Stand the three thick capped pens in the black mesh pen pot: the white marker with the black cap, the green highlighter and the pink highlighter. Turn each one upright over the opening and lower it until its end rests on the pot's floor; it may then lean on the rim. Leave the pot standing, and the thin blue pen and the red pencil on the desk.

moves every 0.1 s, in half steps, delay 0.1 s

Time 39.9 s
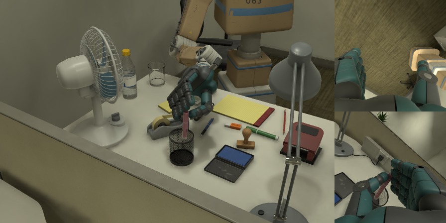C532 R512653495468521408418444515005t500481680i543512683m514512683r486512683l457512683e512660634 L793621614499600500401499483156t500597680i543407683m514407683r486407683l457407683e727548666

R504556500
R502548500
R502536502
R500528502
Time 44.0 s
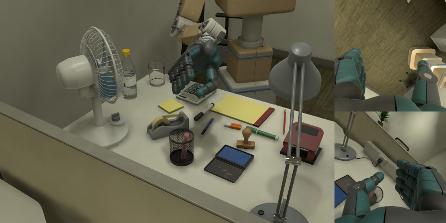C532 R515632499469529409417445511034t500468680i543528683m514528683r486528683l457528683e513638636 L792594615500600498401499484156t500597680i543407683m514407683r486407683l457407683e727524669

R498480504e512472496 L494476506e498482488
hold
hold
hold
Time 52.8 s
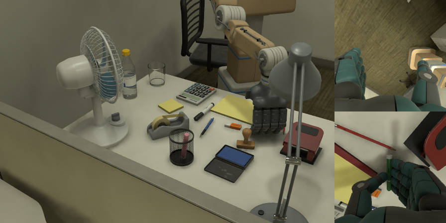C532 R582692527500600499510499401008t500479680i543513683m514513683r486513683l457513683e556618607 L792597615500600498401500484156t500597680i543407683m514407683r486407683l457407683e727524670

R496506504500488500500
R496502504
hold
hold
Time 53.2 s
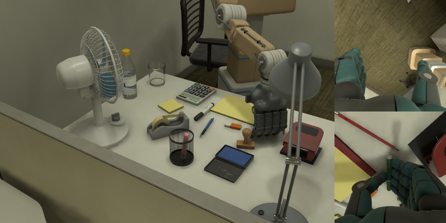C532 R581694526499600499521499402008t500479680i543513683m514513683r486513683l457513683e557616606 L792597615500600498401499484156t500597680i543407683m514407683r486407683l457407683e727524670

R498496506500500500500
Rt500509497i500496499m500496499r500496499l500496499
Rt500503499i500499500m500499500r500499500l500499500
R498494506t500499500i500501500m500501500r500501500l500501500
Ri500501500m500501500r500501500l500501500
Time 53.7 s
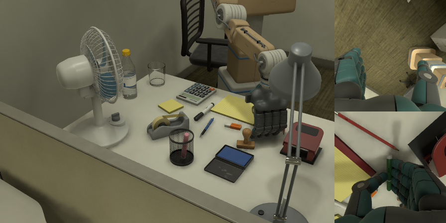C532 R581694526500600499521500402009t500479680i543514684m514514684r486514684l457514684e557616606 L792597615500600498401499484156t500597680i543407683m514407683r486407683l457407683e727525670

Rt500498500i500502500m500502500r500502500l500502500
Rt500497500i500503500m500503500r500503500l500503500
R498494506t500494500i500507500m500507500r500507500l500507500
R500486510502504500500t500494500i500508500m500508500r500508500l500508500
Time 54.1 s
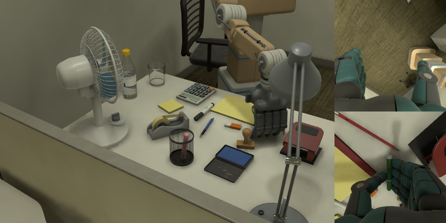C532 R581694526499600499521500402014t500476680i543516684m514516684r486516684l457516684e556616606 L792597615500600498401499484156t500597680i543407683m514407683r486407683l457407683e727525670

R501476514504510500500t500496500
R505466518506520500500t500499500
R505462524508532500500
R503462526508544500500t500501500
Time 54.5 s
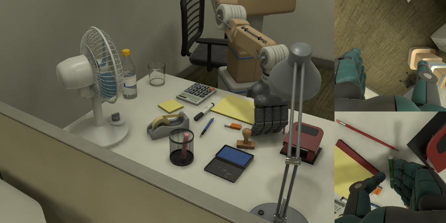C532 R582689529499600503509503400025t500472680i543523684m514523684r486523684l457523684e556617606 L792597615500600498401499484156t500597680i543407683m514407683r486407683l457407683e727525670

R499464524508556500500
R497470520508562502500
R495476516506564504500
R496480512504564504500
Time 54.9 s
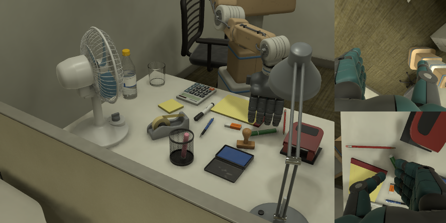C532 R583682533501600509467508406025t500473680i543524684m514524684r486524684l457524684e555618607 L792597615500600498401499484156t500597680i543407683m514407683r486407683l457407683e727525670

R494484508502564506500
R494486504502564508500
R494488502500564508500
R492488500498566508500
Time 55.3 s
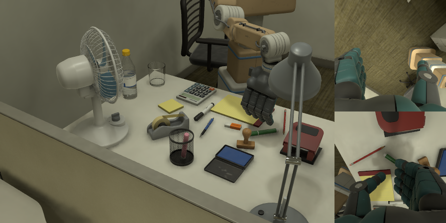C532 R582679534500600510426507433025t500473680i543524684m514524684r486524684l457524684e555618607 L792597615500600498401499484156t500597680i543407683m514407683r486407683l457407683e727525670

R490492500498566508500
R490492498498564508500
R488494498496564508500
R486494495496566508500
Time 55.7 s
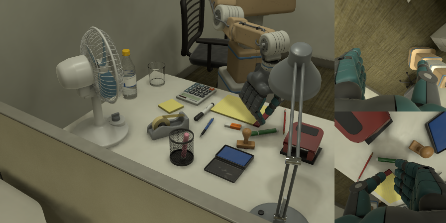C532 R581678533499600508403501477025t500473680i543524684m514524684r486524684l457524684e554617607 L792597615500600498401499484156t500597680i543407683m514407683r486407683l457407683e727525670

R486496495496566508500
R484496495496566506500
R480500495494564506500
R474504495494564504500
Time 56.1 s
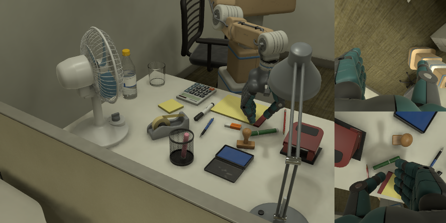C532 R578678531497600506404496527025t500473680i543524684m514524684r486524684l457524684e553617606 L792597615500600498401499484156t500597680i543407683m514407683r486407683l457407683e727525670

R470508493494566502500
R464516489494566498500
R463522485492560496500
R467524483490544496500
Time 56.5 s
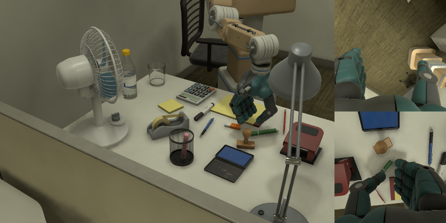C532 R571682528499600503428497570025t500473680i543524684m514524684r486524684l457524684e549618607 L792597615500600498401499484156t500597680i543407683m514407683r486407683l457407683e727525670

R477518483490526496500
R488508492494510498500
R494500498496504500500
hold
